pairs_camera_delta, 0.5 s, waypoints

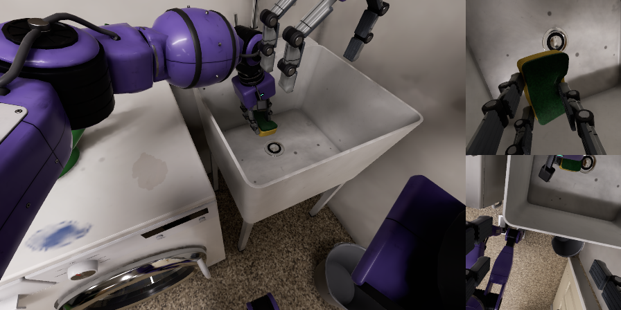R 127 -135 311, 0 59 81, 92 -32 24, 128. L 86 -116 641, 24 48 84, 88 -47 2, 43. Camera 705, 0 -59 -81

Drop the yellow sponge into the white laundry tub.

R: position x=+0 y=+0 z=+0 rotation rx=+0.0 ry=-0.1 rz=+0.0 | L: position x=+2 y=+25 z=+40 rotation rx=+0.2 ry=+0.5 rz=+0.0 grip=+40
